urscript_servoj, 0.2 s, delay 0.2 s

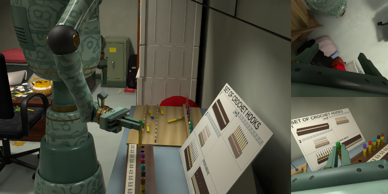R joints -56 33 -14 93 -37 -114 8, 2 -549 147, 35 -94 -2, -94 -35 0, 11. L joints -6 3 -8 109 46 -125 53, 300 210 83, 0 0 -100, 0 100 0, 110. Torso joints 501. Base. Camera -597 -1326 566, 59 74 -31, 78 -62 2
servoj([-0.9709, 0.5758, -0.2517, 1.6201, -0.6407, -1.9825, 0.1340]) # right
rq_move(230) # right
servoj([-0.1129, 0.0562, -0.1454, 1.8958, 0.7976, -2.1764, 0.9205]) # left
rq_move(0) # left
set_torso([0.501])
set_base([0.000, 0.000, 0.0000])

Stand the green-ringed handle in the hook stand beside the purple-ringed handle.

servoj([-0.9799, 0.5578, -0.2636, 1.5200, -0.6978, -1.9689, 0.2261]) # right
rq_move(255) # right
servoj([-0.1133, 0.0562, -0.1458, 1.8967, 0.7969, -2.1766, 0.9209]) # left
set_base([0.000, 0.000, 0.0001])
